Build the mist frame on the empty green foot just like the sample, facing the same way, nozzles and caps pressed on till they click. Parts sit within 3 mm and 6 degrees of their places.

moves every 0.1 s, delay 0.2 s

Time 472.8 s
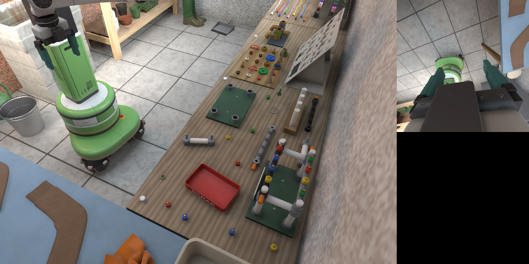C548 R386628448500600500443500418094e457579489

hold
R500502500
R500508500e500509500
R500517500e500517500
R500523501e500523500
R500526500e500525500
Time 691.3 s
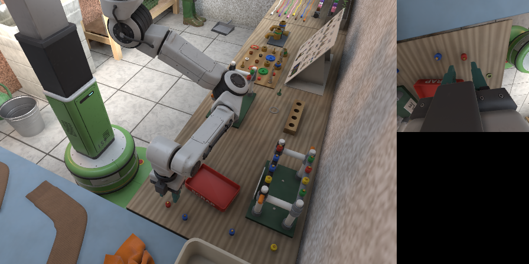C548 R478698356500600500410500543039e527639422

hold
hold
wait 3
R498505500
R497512500
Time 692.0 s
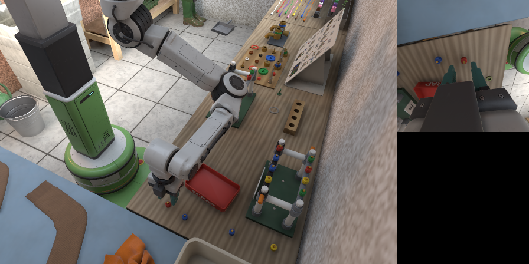C548 R477698355500600500410500544039e526639422

R497519500
R499522500
R500519501
R499513501
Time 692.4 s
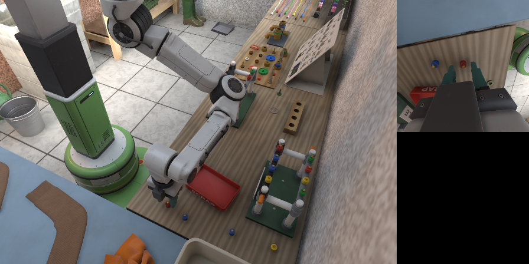C548 R476704355500600500410500544039e525642422

R500507500
R500503500
R500501500
hold
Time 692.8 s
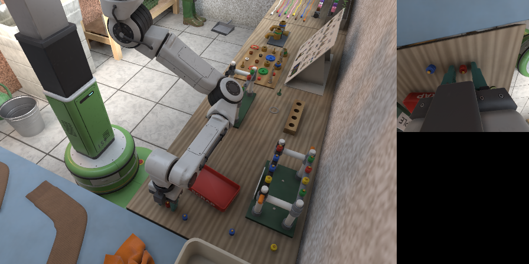C548 R476710355500600500410500544039e524644423

hold
hold
R500499500500500500461
hold
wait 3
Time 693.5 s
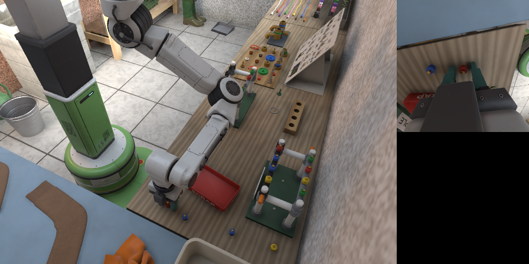C548 R476710355500600500410500544033e524645423

hold
hold
R499500500
R499496500e502496497
R500490500e504493497
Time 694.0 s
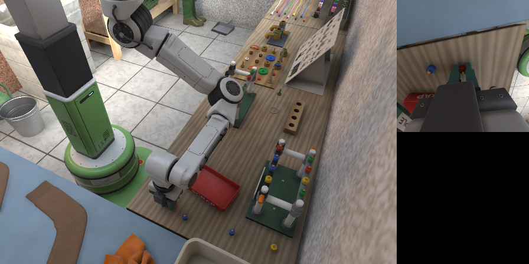C548 R476710355500600500410500544017e524645423

R501478502e506489499
R503465507e509485502
R507458516e513482510
R512458527e516481522
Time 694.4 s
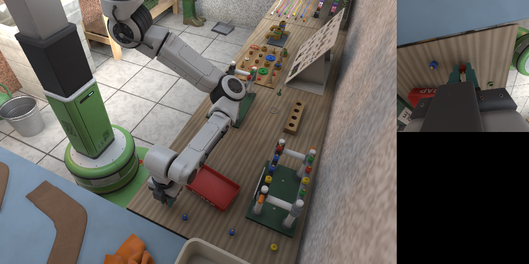C548 R476701356500600499410500544017e526640423

R516464537e517483534
R518474545e515487546
R520482550e512489554
R521485551e509487559
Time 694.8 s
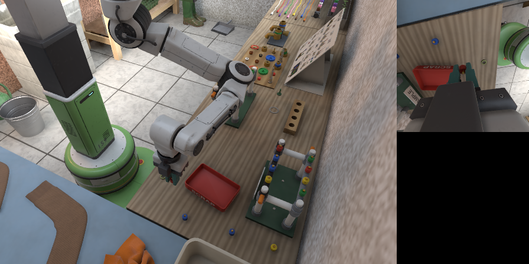C548 R482687369500600499410500544017e532634431

R522486551
R522485551
R521486551
R521486551
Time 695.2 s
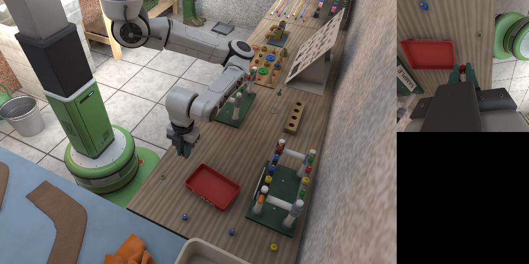C548 R491680390500600499410500544017e535629456

R521485551
R521485551
R521485551
R521485551
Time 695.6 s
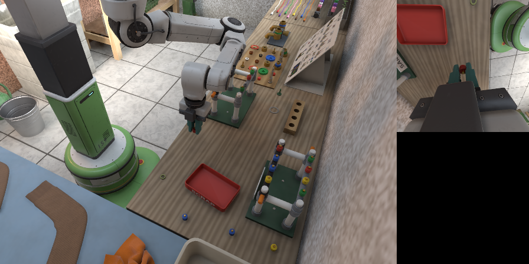C548 R500674412500600499410500544017e530622486

R521485550
R522486550e449486556
R522486551
R521485551
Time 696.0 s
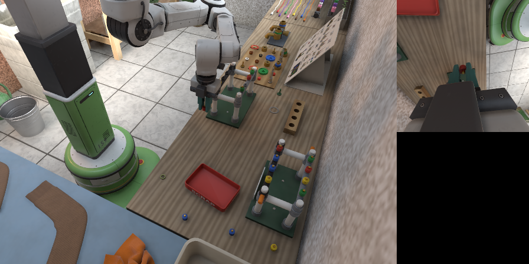C548 R509668434500600500410500544017e514612514

R521485551500500500500
R522486551
R522486551
R521485550e461486516
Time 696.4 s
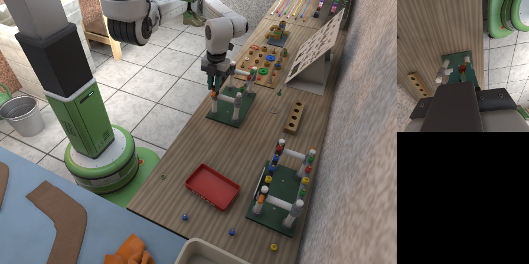C548 R518661456500600499410500543017e491606532

R521485551e466486512
R521485551e472489508
R521487550e477492506
R522488551e481491505
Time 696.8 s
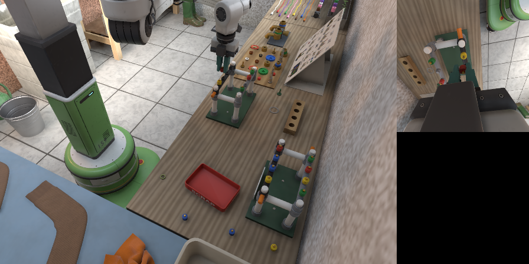C548 R527655478500600499410500543017e473601539

R520498546e487498503
R516514537e491507502
R510523524
R504521511
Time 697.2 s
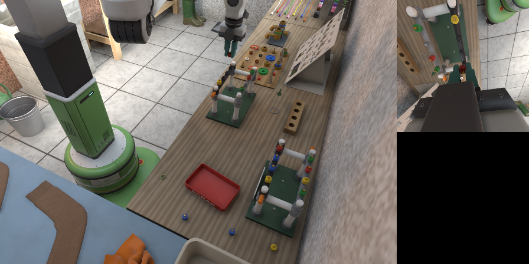C548 R535653498499600499410500543017e465598541

R501512503
R500506500
hold
R500501499
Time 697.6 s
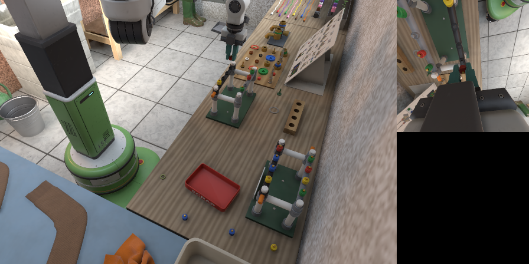C548 R537660503500600500410500544017e464603541

hold
hold
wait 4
R500502500
R501506500
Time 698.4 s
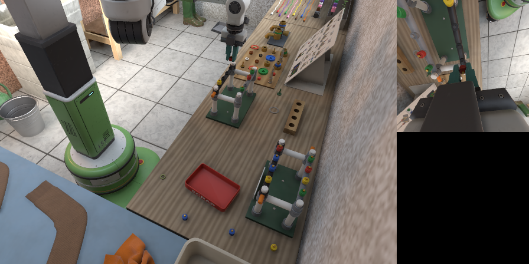C548 R537661503500600500410500543017e464603541

R501509500
R501511500
R500511500
R500510499
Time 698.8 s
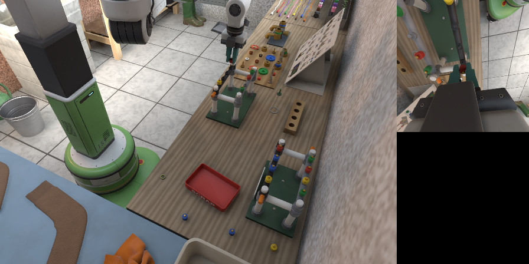C548 R537664503500600500410500544017e464605541

R500508500
R500508500
R500509500
R499510500
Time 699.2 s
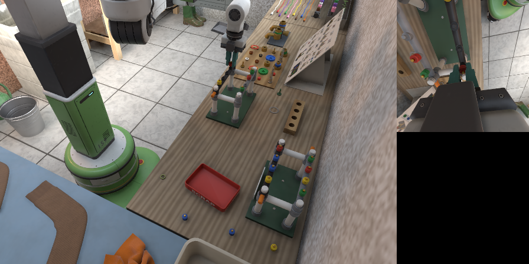C548 R537668503500600500410500544017e464607540

R499513500501500500500
R499516500
hold
hold
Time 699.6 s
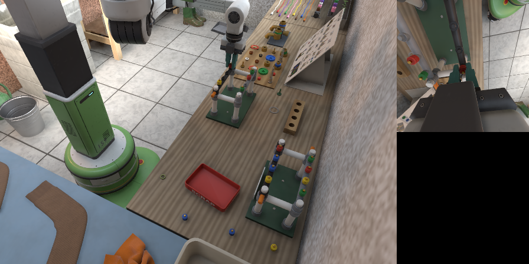C548 R537670503500600500410500543017e464609540

R499506500e500501500
R499502500e501497500
R499499500
R500497500
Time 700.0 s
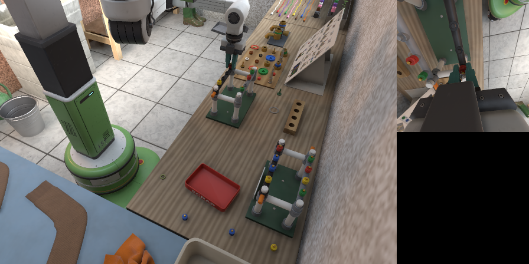C548 R537670503500600500410500543017e464609540

R500496499
hold
hold
hold
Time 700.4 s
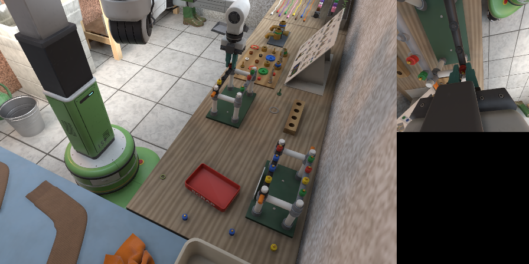C548 R537669503500600501410500543017e464608540

hold
R500501500
R500503500
hold
hold
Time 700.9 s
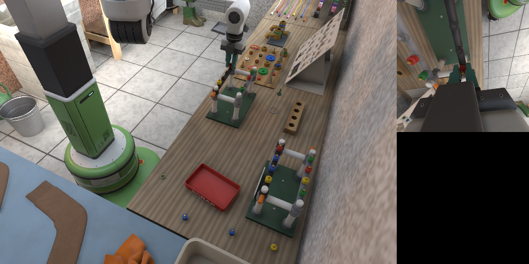C548 R537670503500600501410500544017e464608540

hold
R500500500500500500522
hold
hold
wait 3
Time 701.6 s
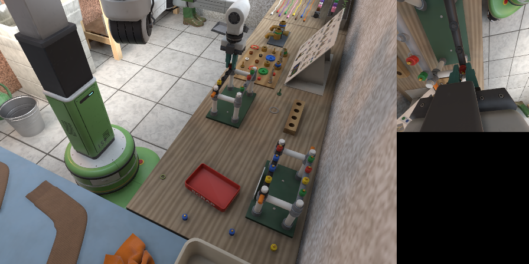C548 R537670503500600500410500544021e464608540

hold
hold
R499497500
R499491500
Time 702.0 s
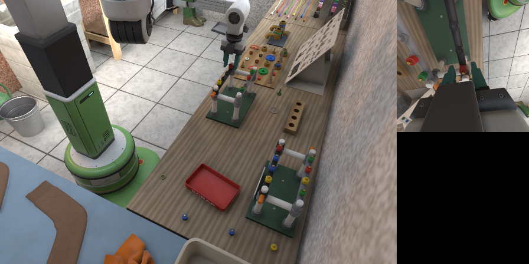C548 R537670503500600500410500544039e464608540

R500480499
R499468498
R496463488
R492465475e509479499
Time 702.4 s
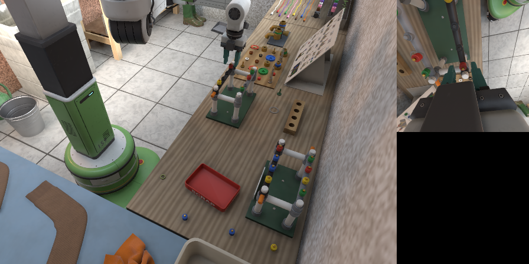C548 R537664503500600501410500544039e464606541

R489478462e513486498
R487496454e519497496
R485509450e522506495
R485514450e527509492
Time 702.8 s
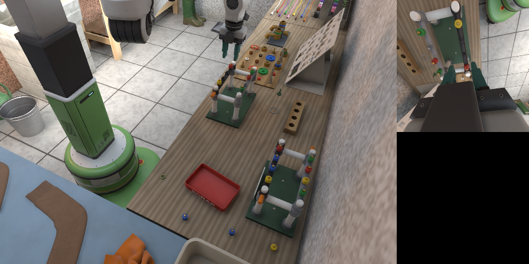C548 R534652491500600501410500544039e467598540

R485515450e531509490
R485516450
R485515450
R485515450
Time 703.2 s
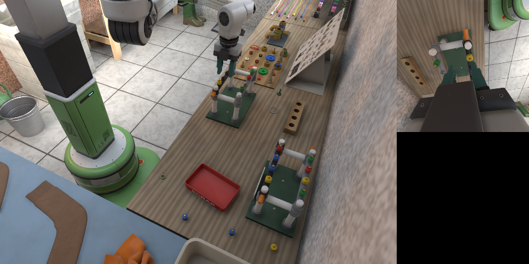C548 R528659469500600501410500544039e479601537

R485516450
R485515451
R485515451
R486515451
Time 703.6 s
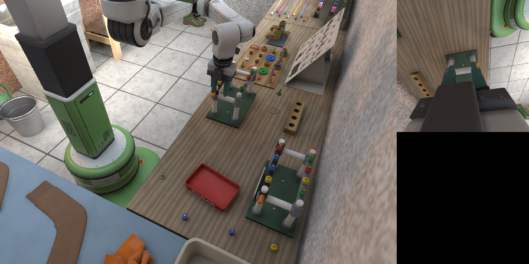C548 R521665448500600501410500544039e496608528

R485516450
R485515450
R485515451e535515448
R485515451
